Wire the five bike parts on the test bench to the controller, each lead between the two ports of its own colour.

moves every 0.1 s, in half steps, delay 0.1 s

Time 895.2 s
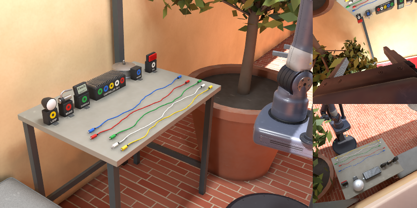C529 R631652641424507565435500424110e638575590

hold
B503501499
B511505497
R498500501 B521511494
B531516492
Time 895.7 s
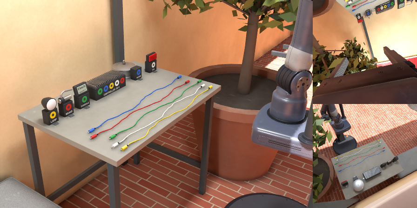C529 R629652642425507566434500425110e637575590

B540520489
B548524487
B554527485
B557528484
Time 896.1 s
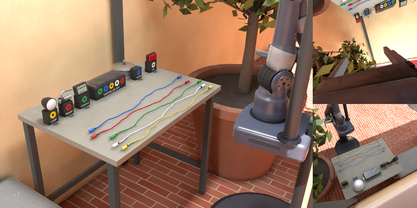C529 R610652643427507568432500427110e618575591

B558528484
B557528484
B555528485
B550525486
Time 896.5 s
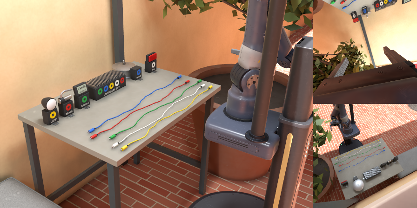C529 R585652647431507572428500430110e591575594

B545522487
B537518490
B528514492
B518509495
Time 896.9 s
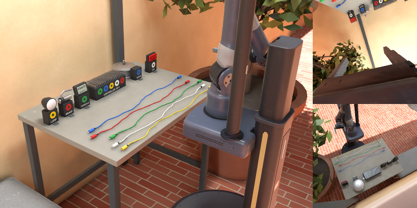C529 R567652650433507574426500433110e569575598

hold
hold
hold
hold
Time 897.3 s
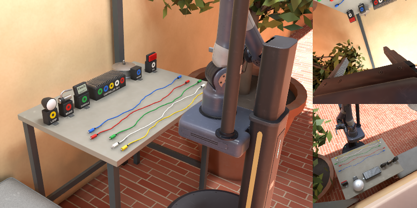C529 R564652650434507574425500433110e565575599

hold
hold
R500508500e500508500
R500520500e500520500
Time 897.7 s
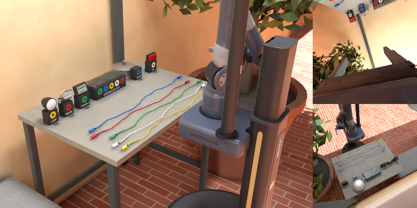C529 R564653650434507574425500433110e565575599

R500534502e500534500
R500546502e508542502
R500552502e516544504
R500550500e512544503
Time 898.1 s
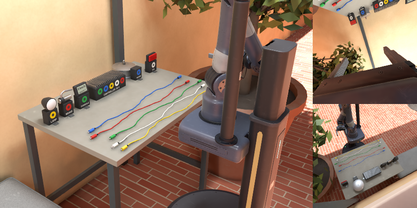C529 R564661650434507574425500433110e566581599

R500542500e500542500
R500542500e500542500
R500542502e498542500
R500542502e498542500
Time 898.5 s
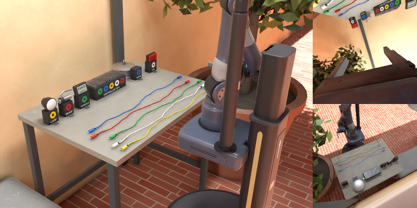C529 R564671650434507574425500433110e568590599

R498542501e498542500
R500540500e498540500
R500540500e496540499
R500534500e484540496
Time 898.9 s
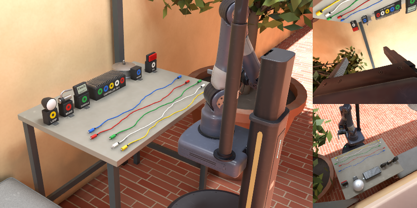C529 R564680650434507574425500433110e568599599

R500520502e475534494
R500508502
hold
hold
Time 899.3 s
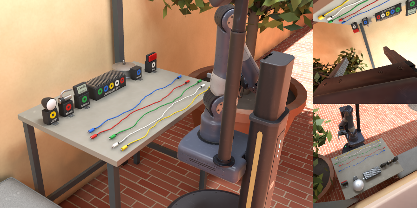C529 R564684650434507574425500433110e564606598

hold
R496506499497494495500
R494514499496488493495
R494520499493482488500
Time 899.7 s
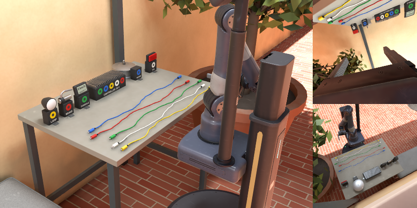C529 R564685650432509572427501431109e564606599

R494526499492478484494
R492530498491474479500
R495532497489472479495
R499530498491470477500
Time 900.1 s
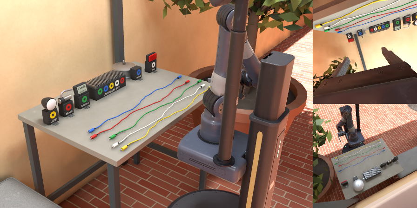C529 R562690650422523559441504420095e566606600

R502530500492470475495
R504530501494472476500
R504530501494472474495
R507530504496472474500
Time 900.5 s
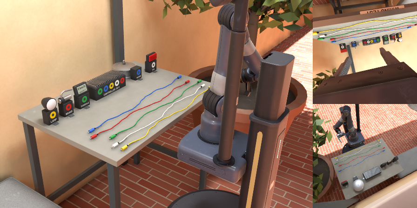C529 R563697649417540539461508408085e568606602

R509528506496472474495
R512526511496472474500
R513524514499472473494
R515524516500472473500
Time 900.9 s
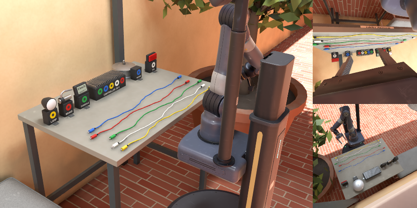C529 R565703651420557520483510402075e569607604

R514522518502472474495
R513520522502474474500
R515518524504474474495
R516518529504472474500
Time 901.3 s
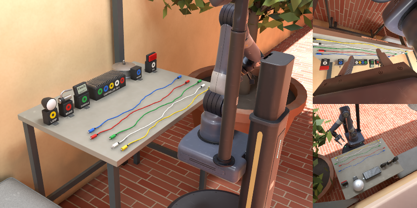C529 R568707655431572505506513401064e570607607

R514516534506472475495
R513514538508474475500
R513512540509474473494
R510508544510474476500
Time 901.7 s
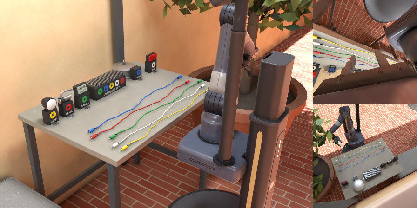C529 R572711663446584496529514405054e570607611

R507506547512474476495
R503506552512474476500
R501504556512474476495
R498500559514474477500
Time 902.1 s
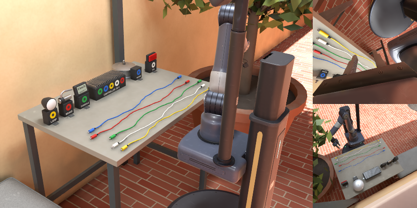C529 R573712673463593494549514414043e569608615

R493498562516472477495
R488498563518472478500
R484496564517474480495
R479492569517474480500
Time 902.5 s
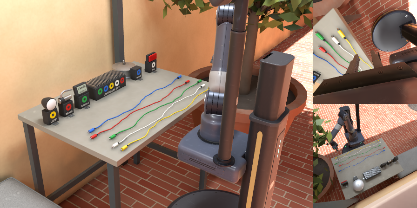C529 R572711687480598499568513428033e567609619

R474490570519474480494
R468490570521472483500
R462490569520472484500
R455488571520474484500
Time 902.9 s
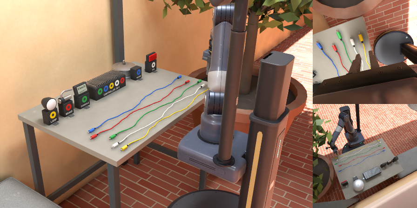C529 R566709702494599510583511445026e564610624

R451484572523474483500
R446486569522472485500
R439486569522472487500
R434488568524474487500
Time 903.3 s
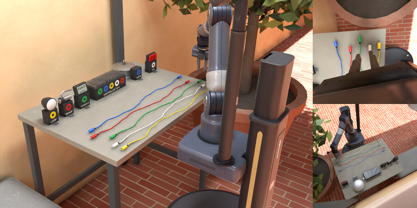C529 R555706718502597525593507465026e560611629

R426490564524472487500
R420496563523472489500
R419502562523472491500
R427516552520476495500
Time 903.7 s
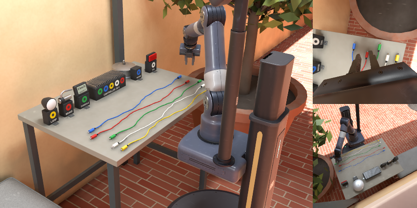C529 R539705732504591542599502485026e554614635

R442528541516482496500
R467532527509488498500
R484530515504494501500
R499518506
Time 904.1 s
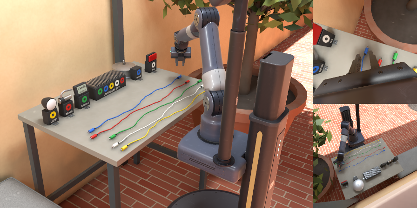C529 R528711741501586550600500498026e548618642

R502506500502500500500
hold
R500498498
R500500500500502500500
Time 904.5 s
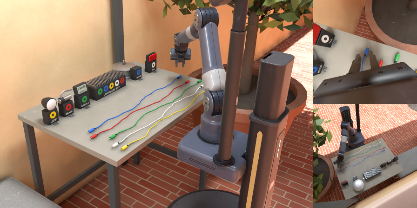C529 R528712741501586551600500498026e548619643

R501510502500514500500
R501520504500526500500
R499524506500530500500
R499526506500532500500
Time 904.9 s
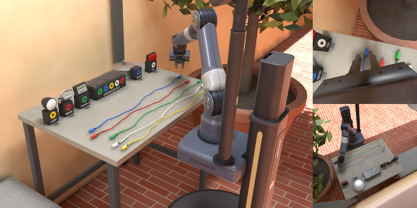C529 R528715742508586550599500485026e546621645

R501526504500532500500
R501526504502532500500
R501524504502532500500
R501524504500532500500
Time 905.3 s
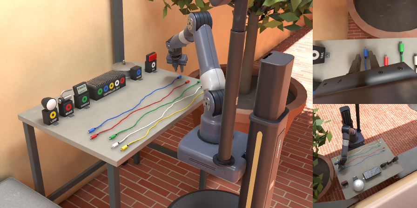C529 R528721744519586548592501462026e542625650

R501526504500532500500
R501528502500530500500
R501528502500518500500
R499532504
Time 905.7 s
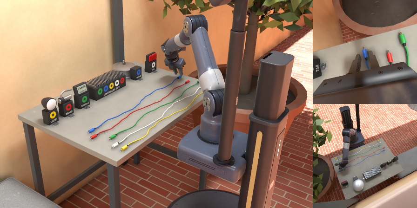C529 R528727745529586542582501442026e538630655

R500528502
R500520500
hold
hold
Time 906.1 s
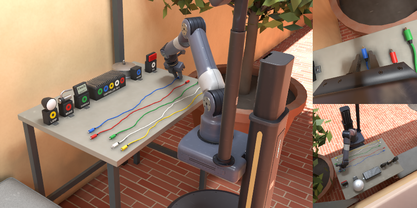C529 R528732745530586542581501441026e536634658

hold
R502504499500500500474
hold
hold
hold
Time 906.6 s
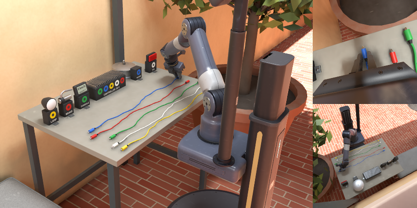C529 R528732745530586542581501441014e536633658

hold
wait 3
R499488498498494500500
R497472497498488500500
R493458494500480500500
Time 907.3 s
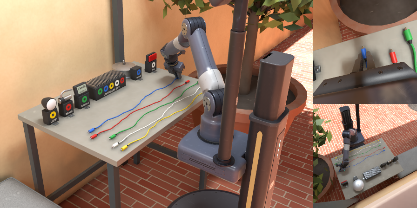C529 R527732745529586542582500443013e537633658

R490458491502472500500
R483456487500466500500
R477458486500464500500
R471462483500462500500
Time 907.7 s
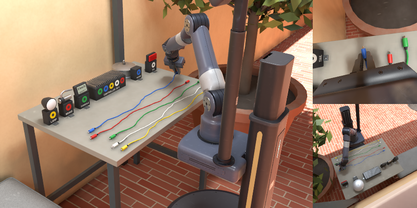C529 R525723744521586547591500460013e539627652

R469466482500462500500
R466470481500462502500
R462474480500462502500
R460478480500462500500
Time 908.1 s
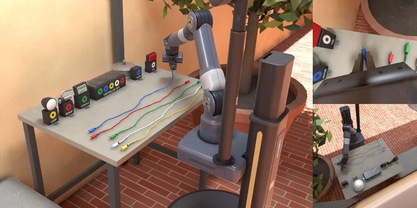C529 R518716740506586551599500487013e542621645

R458482479500462500500
R457486481500462500500
R455488483500460500500
R455490483500460500500
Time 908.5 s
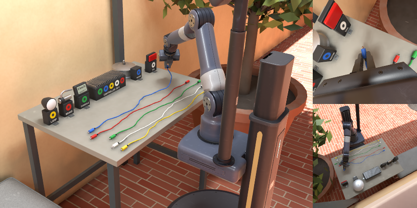C529 R509712736492586551599500516013e543619641

R454492485500462500500
R454494486500462500500
R451496488500460500500
R451498490500462502500
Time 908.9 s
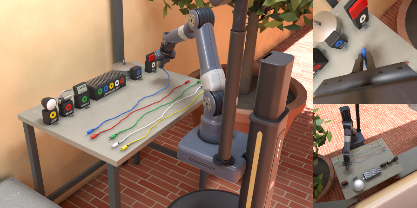C529 R498710733478586547590500543013e542619640

R451500492500462502500
R451502496500462500500
R453504499500462500500
R458502504500466500500
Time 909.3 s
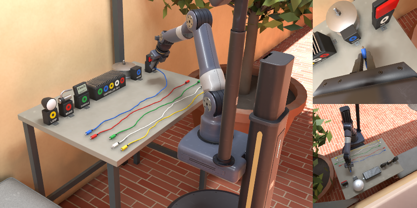C529 R488710731465586538574500567013e540621643

R463502507500474500500
R467504510500486500500
R470504513
R482502508
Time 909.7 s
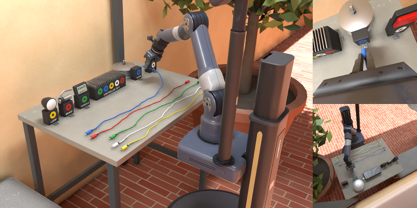C529 R479711733459586531560500580013e537625648

R496500501502500500500
R502498499
hold
hold
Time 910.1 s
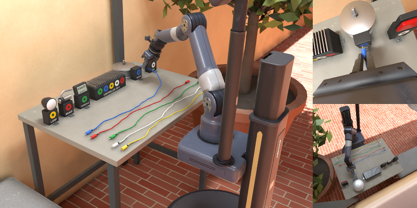C529 R476712734459585531559499580013e535626649

hold
R502498499
R504496499
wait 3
R500518500
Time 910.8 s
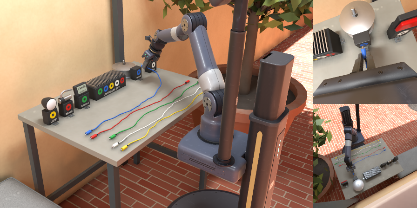C529 R477711734459586531560499580013e536626649

R498538501500498502500
R497544503
R497538503
R498526501
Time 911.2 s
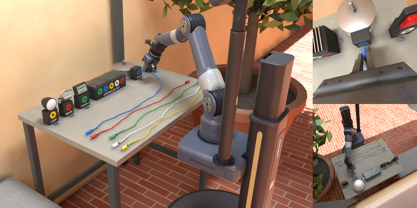C529 R476718735458585531559500581013e535628652

R496518501
R495508503501500502500
R493502504
R490498506500500500500
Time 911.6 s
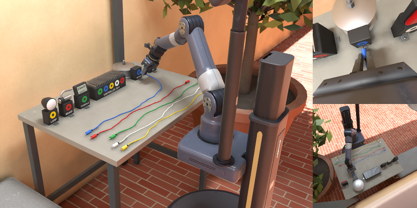C529 R475722736457585531559500581013e533631654

R485498509
R485498511
R484496508
R485496509
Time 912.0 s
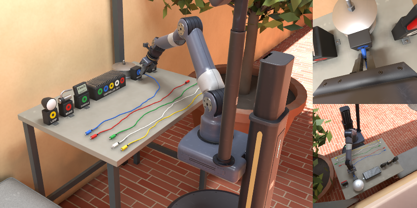C529 R473722738458585531559500581013e532633655

R485496509
hold
hold
R496496501
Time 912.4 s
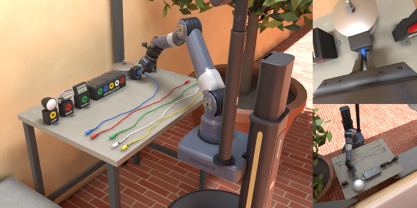C529 R472722738458586530559500581013e531634656

R500496498
R503496497
R505496495
hold
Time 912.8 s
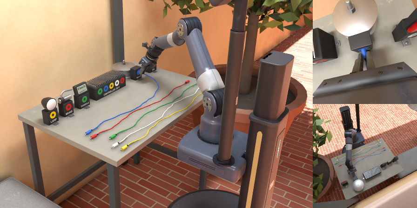C529 R472722738458585531559500581013e531633655

hold
R505496495500500500513
hold
hold
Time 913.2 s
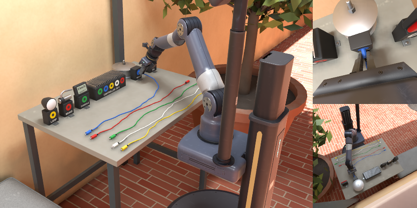C529 R472722738457585531559500581018e532633655

hold
hold
hold
R505484487
R507468471500498500500
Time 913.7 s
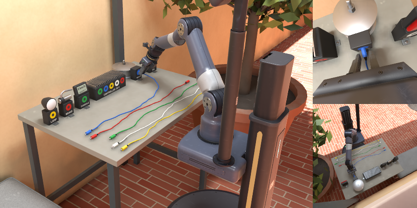C529 R473722738457585531559500581026e532632655

R503456447500492500500
R494458426500484500500
R484464405500476500500
R476472397498468500500
